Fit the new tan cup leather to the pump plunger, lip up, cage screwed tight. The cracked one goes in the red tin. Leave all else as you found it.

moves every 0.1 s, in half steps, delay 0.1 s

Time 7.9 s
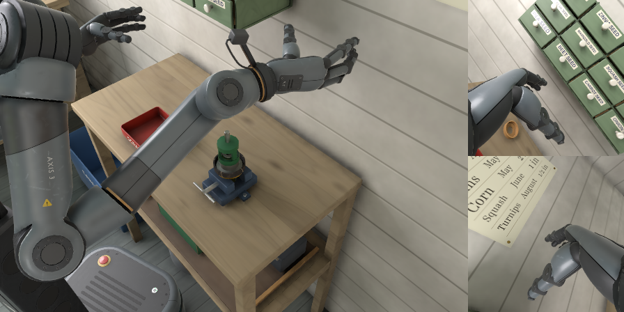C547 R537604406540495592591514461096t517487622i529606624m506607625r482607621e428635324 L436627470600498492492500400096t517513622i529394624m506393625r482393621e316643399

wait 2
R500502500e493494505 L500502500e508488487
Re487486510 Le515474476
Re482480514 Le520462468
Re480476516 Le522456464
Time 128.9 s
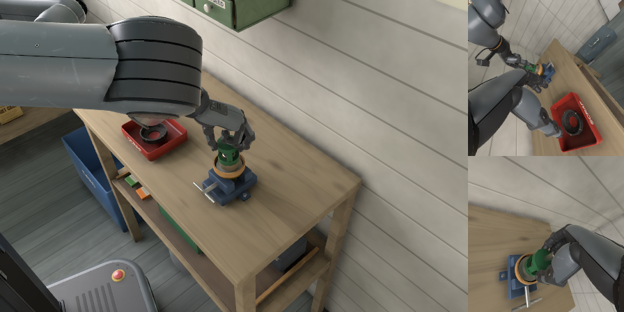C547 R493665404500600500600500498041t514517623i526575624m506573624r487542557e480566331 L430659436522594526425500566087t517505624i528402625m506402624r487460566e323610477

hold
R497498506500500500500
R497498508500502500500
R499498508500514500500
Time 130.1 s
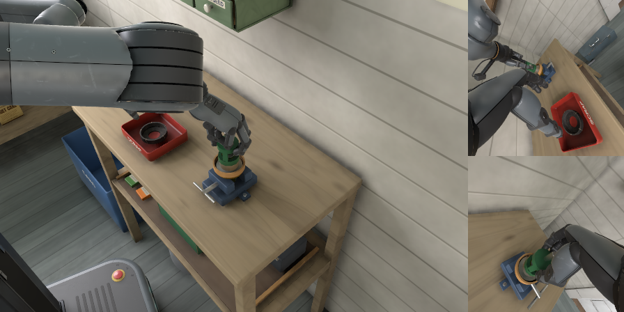C547 R492665404500600499592500461041t515517623i526575624m506573624r487542557e480570337 L430659436522594526425500566087t517505624i528402625m506402624r487460566e323609477

hold
R501498508502516500500
R501498508502530500500
R501496506500536498500
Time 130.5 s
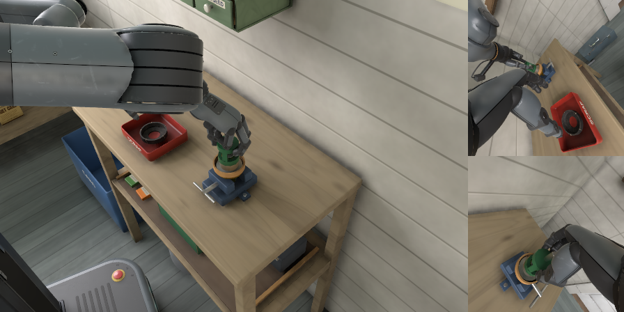C547 R492665404499600500587501451041t515517623i526575624m506573624r487542557e479571339 L430659436522594526425500566087t517505624i528402625m506402624r487460566e323609477

R501496506500534498500
R501498506500532500500e497506524
R501496506500528500500t509533491
R501496506500518500500
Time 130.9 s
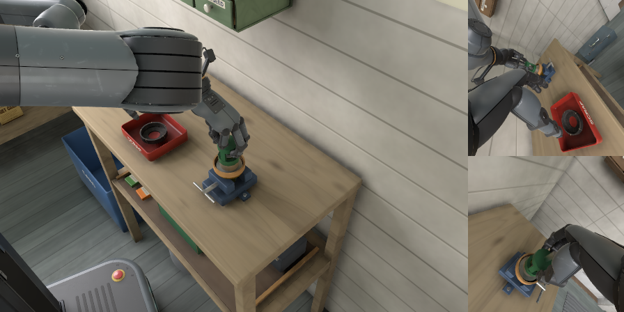C547 R492665404500600500574500433041t514517623i526575624m506573625r487542557e479573343 L430659436522594526425500566087t517505624i528402625m506402624r487460566e323610477

hold
hold
R501496506500510498500t511533491
R501496506500518500500
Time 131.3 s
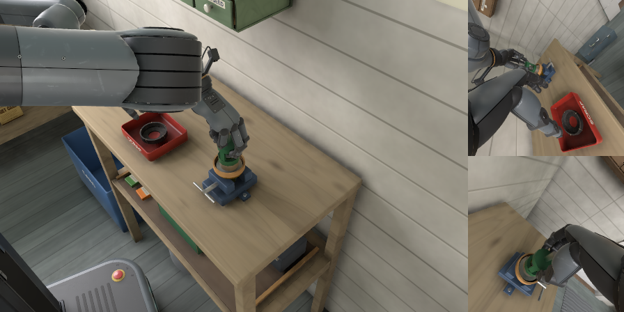C547 R492665404500600499571500429041t514517623i526575624m506574625r487542557e478574343 L430659436522594526425500566087t517505624i528402625m506402624r487460566e323610477

R501496506502520500500
R501496504502520500500
R501496504500514500500
hold
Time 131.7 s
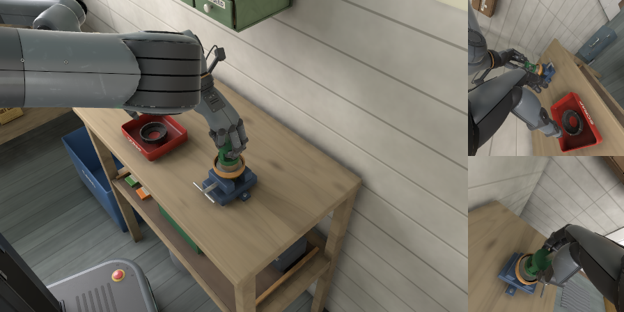C547 R492665404499600500563500422041t514517623i526575624m506574625r487542557e478575344 L430659436522594526425500566087t517505624i528402625m506402624r487460566e323610477

Rt513533491i498482496
hold
R501496504502504498500
R501498506502512498500
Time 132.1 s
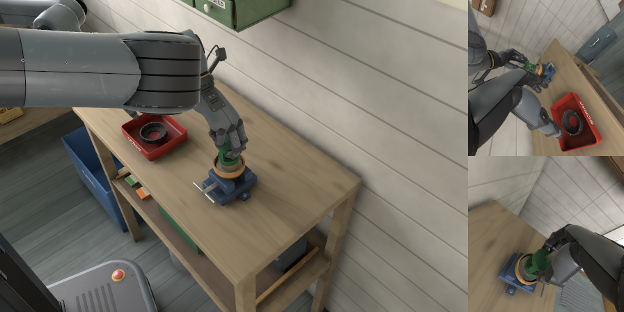C547 R492665404500600500562500422041t514517623i526575624m506573625r487542557e478576344 L430659436522594526425500566087t517505624i528402625m506402624r487460566e323610477

R501498506500518500500
R501496504500522500500
R503496504500522500500
hold
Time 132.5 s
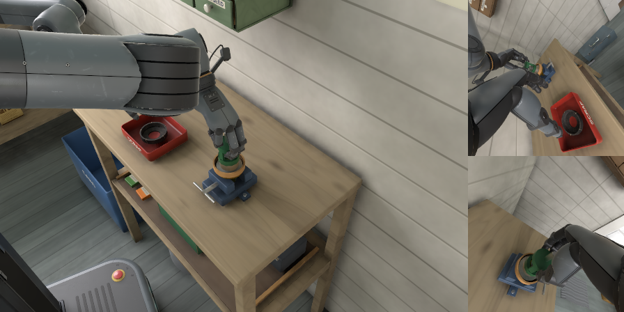C547 R492665404499600500553500415041t514517623i526575624m506573625r487542557e477577346 L430659436522594526425500566087t517505624i528402625m506402624r487460566e323610477

hold
R503498504502498498500t511525495i498486498m500489497
R503496504502490498500t504509499i499495499m500496499
R503496504500486500500t500499500i500501500m500501500
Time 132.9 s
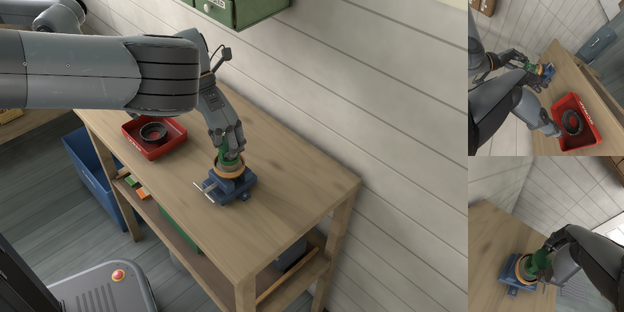C547 R492665404500600500556500417042t514517623i526576625m506574625r487542557e478577345 L430659436522594526425500566087t517505624i528402625m506402624r487460566e323610477

R503494506500486500500t499499500i500501500
R503482506500486500500t499499500i500501500m500502500
R501470504502486500500t500498500i500502500m500502500
R500450500502480500500t501494500i500505500m500505500r500499501e509464479
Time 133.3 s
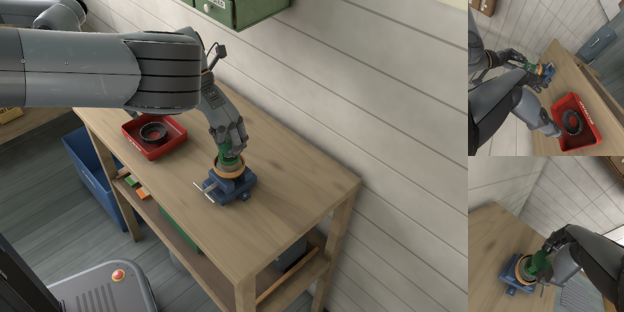C547 R492662405500600500564500423047t513515623i526578625m506577625r487542557e478574343 L430659436522594526425500566087t517505624i528402625m506402624r487460566e323610477

R499438494500474498500t502491500i501511500m500510500r500499505e510450469
R500440480500468496500t502489500i501512500m500513500r500498506e509448457
R501452462503466494500t502493500i501507500m500509500r500498506
R501466444505466491500r500499505
